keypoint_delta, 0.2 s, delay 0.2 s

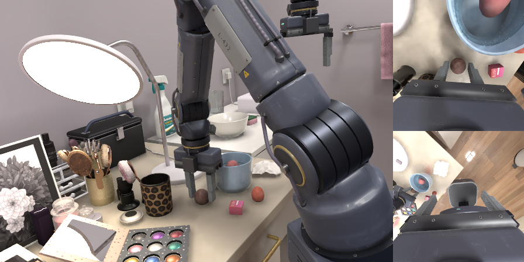R 275 91 862, 0 100 0, 99 0 15, 110. L -26 372 740, 0 100 0, 85 0 -53, 47. Camera 396, -3 27 96, 99 11 0

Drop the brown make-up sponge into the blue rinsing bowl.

R500500500500500500500500500 L500502500479501513520501487
